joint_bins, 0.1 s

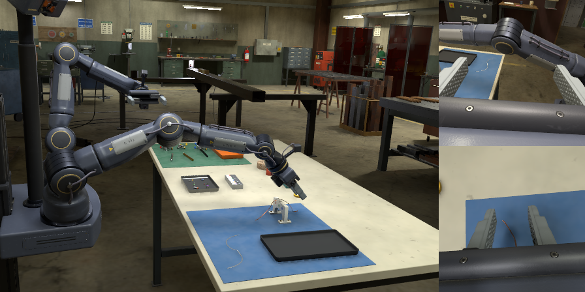R joints -7 71 -56 34 46 43 160, 814 -322 936, 64 -6 -76, -10 -99 0, 40. L joints 2 7 -2 109 66 85 66, 378 70 1203, -3 -100 -7, -100 2 1, 110. Torso joints 486. Camera 17 -1517 1442, 37 90 -24, 93 -37 4

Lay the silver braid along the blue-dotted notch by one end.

118 114 134 159 131 111 111 93 128 128 128 128 128 128 128 255 128
